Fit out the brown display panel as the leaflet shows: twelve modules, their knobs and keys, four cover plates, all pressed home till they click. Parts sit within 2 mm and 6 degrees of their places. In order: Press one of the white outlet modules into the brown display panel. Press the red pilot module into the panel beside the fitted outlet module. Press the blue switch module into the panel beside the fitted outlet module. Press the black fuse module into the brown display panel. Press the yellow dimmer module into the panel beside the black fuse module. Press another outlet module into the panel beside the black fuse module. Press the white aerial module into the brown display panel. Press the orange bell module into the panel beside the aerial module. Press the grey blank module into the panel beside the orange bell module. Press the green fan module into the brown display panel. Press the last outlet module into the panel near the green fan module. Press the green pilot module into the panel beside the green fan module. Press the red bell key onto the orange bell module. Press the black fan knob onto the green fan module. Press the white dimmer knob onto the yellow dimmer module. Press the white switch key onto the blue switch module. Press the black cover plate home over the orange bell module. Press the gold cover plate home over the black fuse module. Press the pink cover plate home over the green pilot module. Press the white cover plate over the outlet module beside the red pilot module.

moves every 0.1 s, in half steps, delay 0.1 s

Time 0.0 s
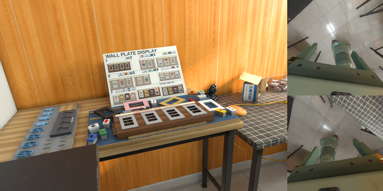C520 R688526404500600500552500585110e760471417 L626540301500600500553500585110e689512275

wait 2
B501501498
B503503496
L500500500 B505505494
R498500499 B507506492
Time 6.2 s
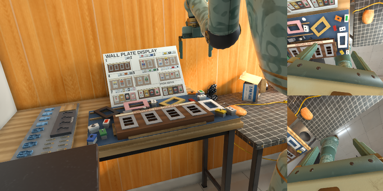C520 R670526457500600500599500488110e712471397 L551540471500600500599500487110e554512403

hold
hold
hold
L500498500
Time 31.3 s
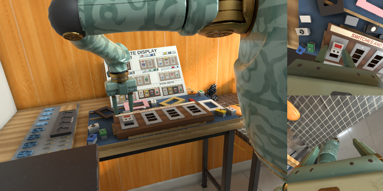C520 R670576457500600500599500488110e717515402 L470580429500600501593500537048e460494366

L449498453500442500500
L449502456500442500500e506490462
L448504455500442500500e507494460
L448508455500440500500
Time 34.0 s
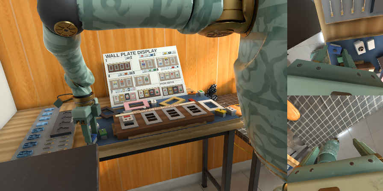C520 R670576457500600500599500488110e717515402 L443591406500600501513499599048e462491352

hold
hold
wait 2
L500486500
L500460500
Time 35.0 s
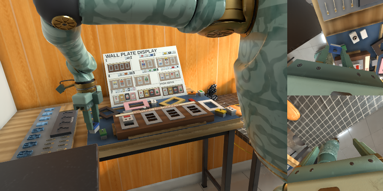C520 R670576457500600500599500488110e717515402 L448579408500600501529499596038e463488347

L557482525500560500500e498500508
L557490525500560500500e497506510
L557494525500560500500e495508516
L556498524500560500500e494510522
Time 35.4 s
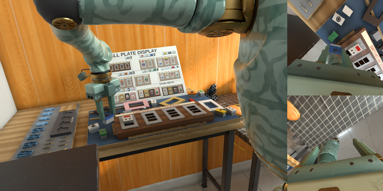C520 R670576457500600500599500488110e717515402 L460575413500600501568500573038e463488348

L556504524499560497500e492510525
L554508523499558497500e491510530
L547514519500550500500e493512528
L536518514500536500500
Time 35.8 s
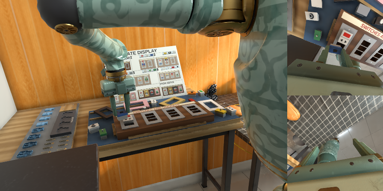C520 R670576457500600500599500488110e717515402 L472576419500600500593499537038e462490353

L523518509501522498500
L510518503501510498500
L503516499
L499512497
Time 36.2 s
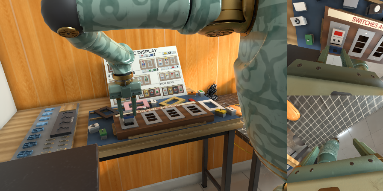C520 R670576457500600500599500488110e717515402 L476580420501600501597499523038e461492357

L500506500
L500504500
hold
hold
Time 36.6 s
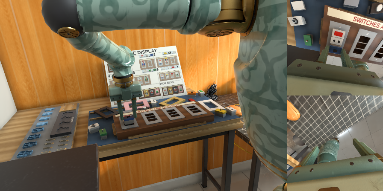C520 R670576457500600500599500488110e717515402 L476582420501600501597499524038e461492358

hold
L499502497499500502500
L499504497
L498508499500502500500
L500512500
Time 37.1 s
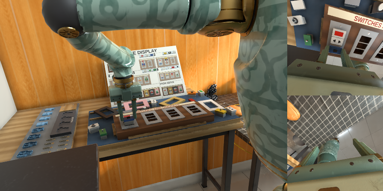C520 R670576457500600500599500488110e717515402 L476583420500600500597500523038e460492359

L500512500
L500512500
hold
hold
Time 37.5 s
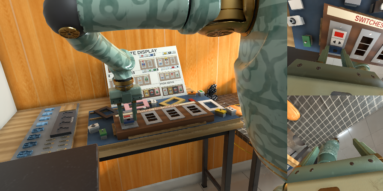C520 R670576457500600500599500488110e717515402 L476585420500600500597500523038e460492360

hold
hold
L501510498
L501520498
L501526498
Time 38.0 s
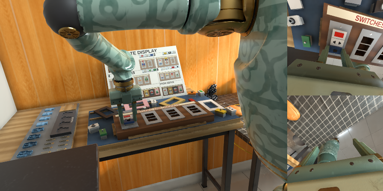C520 R670576457500600500599500488110e717515402 L476585420500600500597500523038e460492360

L499530497500500500500
L499524497
hold
L499516497
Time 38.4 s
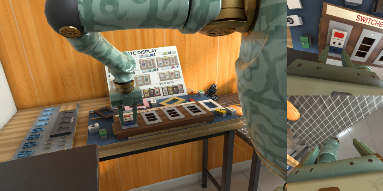C520 R671576457500600500599500488110e717515402 L476587420499600501597500523038e460493361

L499506497
L499504497
hold
hold
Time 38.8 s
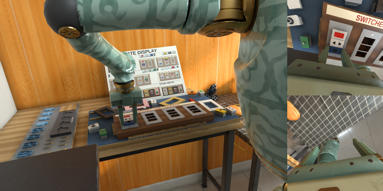C520 R670576457500600500599500488110e717515402 L476587420499600501597500523038e460492361

hold
L500500500500500500500
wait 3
L498500499500500500510
L498502499
L501504498498500499500
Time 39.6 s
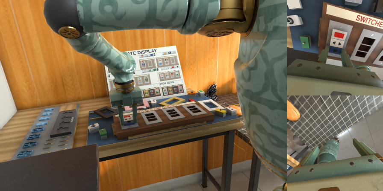C520 R670576457500600500599500488110e717515402 L476587420499600501597500523046e460492361

hold
L500500500
L500498500
L500496500
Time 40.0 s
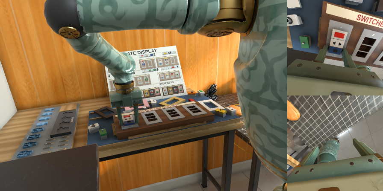C520 R670576457500600500599500488110e717515402 L476587420500600501597500523048e460493362

L500478500
L501458503
L513460533500492500500
L529476576500482500500
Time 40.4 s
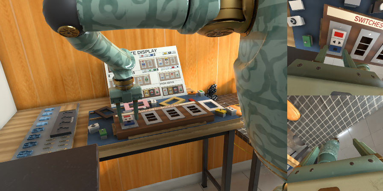C520 R670576457500600500599500488110e717515402 L476583420500600501597500523048e460491359

L538492604500478500500
L540504612500478500500
L541512606500478500500
L538516600501478498500
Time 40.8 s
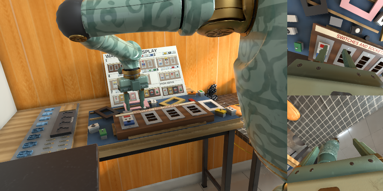C520 R670576458500600500599500488110e717515402 L483580440500600500593500537048e460496378

L532522580501482498500
L521526554502488501500
L510522527502494501500
L502516508
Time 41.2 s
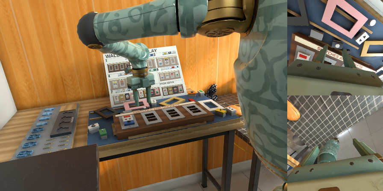C520 R670576457500600500599500488110e717515402 L490584458500600500587500549048e464503396

L500510500
hold
L500502500
hold
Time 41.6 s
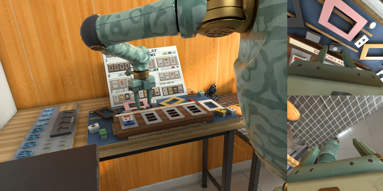C520 R670576457500600500599500488110e717515402 L490587459500600500587499550048e465504397

hold
L499508497
L501518498
L501518498
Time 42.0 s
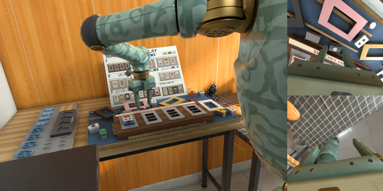C520 R670576457500600500599500488110e717515402 L490588459500600501587499550048e465504397

L500512500
L500506500
hold
hold
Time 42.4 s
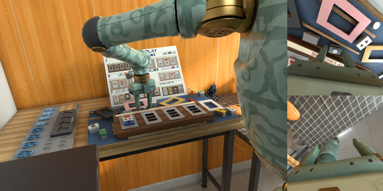C520 R670576457500600500599500488110e717515402 L490591459500600501587499550048e466505398

L501500498500500500479
hold
hold
hold
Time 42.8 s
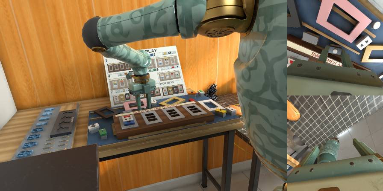C520 R670576457500600500599500488110e717515402 L490591459500600501587499550038e466505398

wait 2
L500494500
L500468500
L501438494500502500500
L507416465500510500500
L516414430500520500500
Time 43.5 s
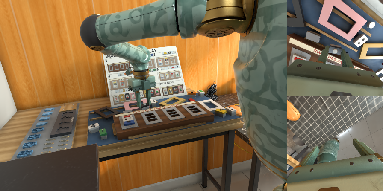C520 R670576457500600500599500488110e717515402 L490584459500600501587499549038e465503396

L523446399500528500500
L526486385497532501500e484478418
Re500504500 L523520407497528501500e491492441
L515536439498518499500
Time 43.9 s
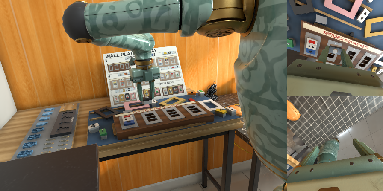C520 R670576457500600500599500488110e717515402 L495573439500600501595500532038e460496379

L507534472
L502526489498502499500
L501516498
L501510498
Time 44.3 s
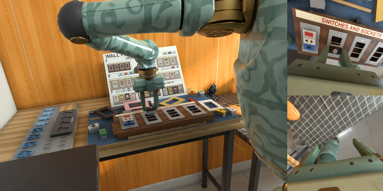C520 R670576457500600500599500488110e717515402 L497580431500600500597500524038e460497376

L500506500
hold
L500500500
hold
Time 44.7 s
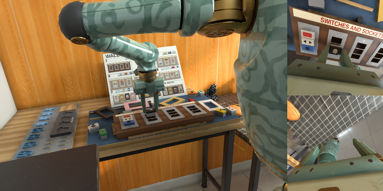C520 R670576457500600500599500488110e717515402 L497582432500600500597500524038e460497377

hold
L499502497500502500500
L499504497500504500500
L499508497
L501512498
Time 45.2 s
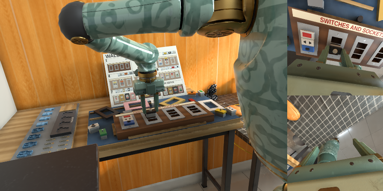C520 R670576457500600500599500488110e717515402 L497582431500600500598500522038e460497377

L500514500
L500512500
L500512500500500500500
hold
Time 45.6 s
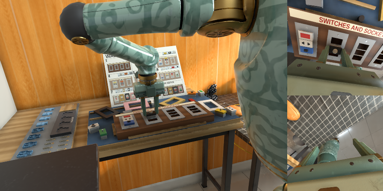C520 R670576457500600500599500488110e717515402 L497585431500600501598500522038e460497378

hold
L501512498
L501522498
L501526498
L501528498
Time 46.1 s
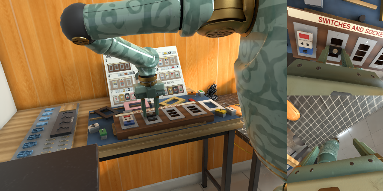C520 R670576457500600500599500488110e717515402 L497586431500600501598500522038e460498379

L501528498
hold
L501510498
L501502498
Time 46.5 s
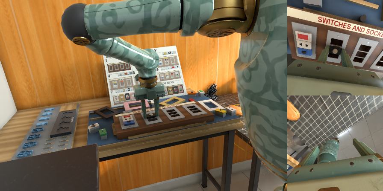C520 R670576457500600500599500488110e717515402 L497587431500600501598500522038e460498379

L501500498
hold
hold
hold
L501500498498500499510
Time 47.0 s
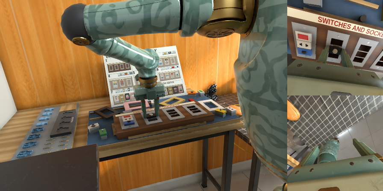C520 R670576457500600500599500488110e717515402 L497587431500600501598500522038e460498379

hold
hold
hold
L500498500
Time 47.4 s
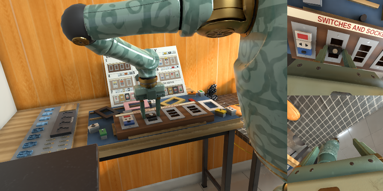C520 R670576457500600500599500488110e717515402 L497587431500600501598500522048e460498379

hold
L500492500
L500474500
L510456499500506500500
L552462503500524500500
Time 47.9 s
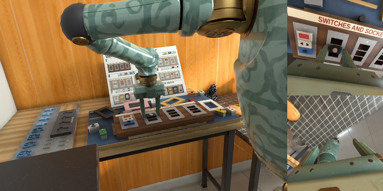C520 R670576457500600500599500488110e717515402 L497585431500600501598500522048e460497378

L595480508500540500500
L618494512500550500500
L623500513500554500500e531532607
L622504510500554500500e545532615
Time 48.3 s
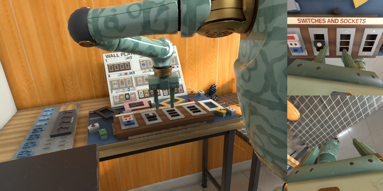C520 R670576457500600500599500488110e717515402 L514579433500600501600500496048e462501389

L621506512500552500500e559530619
L622508510498552499500
L621508512501554498500
L619512511501552498500
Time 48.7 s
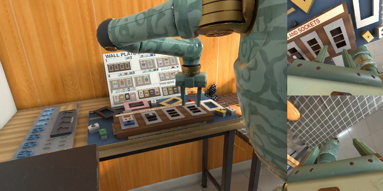C520 R670576457500600500599500488110e717515402 L541581436499600500590501457048e475507414

L613514509501548498500
L589514507499540497500
L562512505499528497500
L531512502501514498500
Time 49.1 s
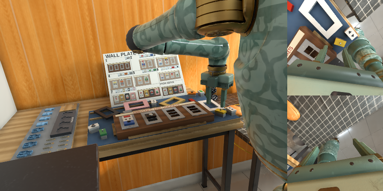C520 R670576457500600500599500488110e717515402 L564584438499600500569501428048e494514432

L509512501
L500510500
hold
hold
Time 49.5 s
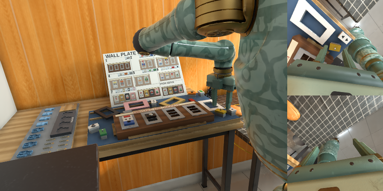C520 R670576457500600500599500488110e717515402 L568586439500600501565500424048e498516434

L498500499
hold
hold
hold
L499510497
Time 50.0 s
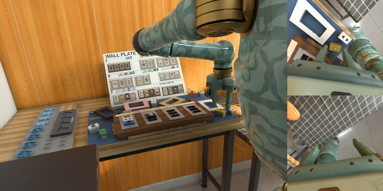C520 R670576457500600500599500488110e717515402 L568587439500600501565500424048e498516434

L498522496499500502500
L497522498
L498516499
L500508500
